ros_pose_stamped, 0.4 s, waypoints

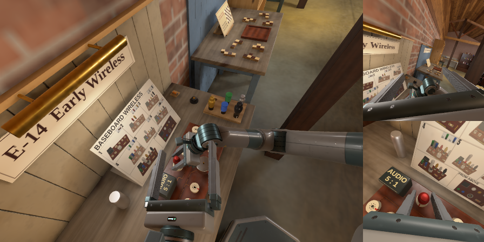R 653 -15 83, 42 33 -84, 63 -78 1, 50. L 533 36 416, 54 -84 -7, -76 -51 40, 128. Base. Camera 405 170 800, 41 -43 -81, -78 -62 -7
right_pose: {position: {x: 0.6535, y: -0.0151, z: 0.0828}, orientation: {x: -0.905, y: -0.321, z: -0.265, w: 0.091}}
right_gripper: {position: 0.0500}
left_pose: {position: {x: 0.5333, y: 0.0355, z: 0.4163}, orientation: {x: 0.700, y: -0.212, z: 0.517, w: 0.445}}
left_gripper: {position: 0.1280}
base: {forward: 0.0000, left: 0.0000, turn_left: 0.000}

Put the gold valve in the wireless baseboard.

right_pose: {position: {x: 0.6288, y: -0.0539, z: 0.1490}, orientation: {x: -0.925, y: -0.257, z: -0.271, w: 0.072}}
left_pose: {position: {x: 0.5334, y: 0.0355, z: 0.4162}, orientation: {x: 0.700, y: -0.212, z: 0.517, w: 0.444}}
